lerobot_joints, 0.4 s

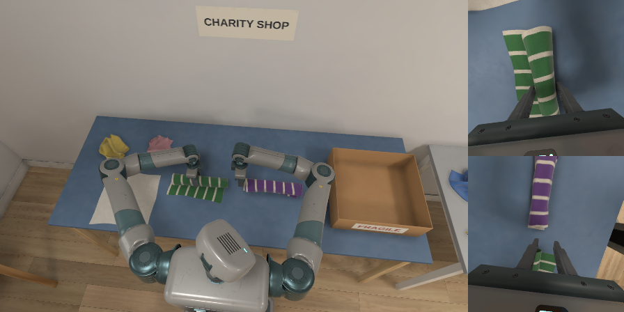R joints 81 19 -83 103 83 -96 -7, 560 -21 958, 0 0 -100, -100 0 0, 40. L joints 84 41 -101 103 82 -76 -26, 593 221 859, 0 0 -100, 100 0 0, 57. Torso joints 732. Base. Camera -100 -79 2245, 53 7 -85, 11 -99 -2
{"right_j1.pos": 81.5, "right_j2.pos": 19.4, "right_j3.pos": -83.1, "right_j4.pos": 103.3, "right_j5.pos": 82.6, "right_j6.pos": -95.6, "right_j7.pos": -7.0, "right_grip.pos": 31, "left_j1.pos": 83.9, "left_j2.pos": 41.0, "left_j3.pos": -101.2, "left_j4.pos": 102.9, "left_j5.pos": 81.5, "left_j6.pos": -76.2, "left_j7.pos": -26.4, "left_grip.pos": 45, "t1.pos": 731.9, "forward.pos": 0.0, "left.pos": 0.0, "turn_left.pos": 0.0}

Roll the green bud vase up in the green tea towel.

{"right_j1.pos": 81.5, "right_j2.pos": 19.4, "right_j3.pos": -83.1, "right_j4.pos": 103.3, "right_j5.pos": 82.6, "right_j6.pos": -95.6, "right_j7.pos": -7.0, "right_grip.pos": 31, "left_j1.pos": 83.9, "left_j2.pos": 40.9, "left_j3.pos": -101.1, "left_j4.pos": 102.7, "left_j5.pos": 81.7, "left_j6.pos": -76.2, "left_j7.pos": -26.6, "left_grip.pos": 35, "t1.pos": 731.9, "forward.pos": 0.0, "left.pos": 0.0, "turn_left.pos": 0.0}
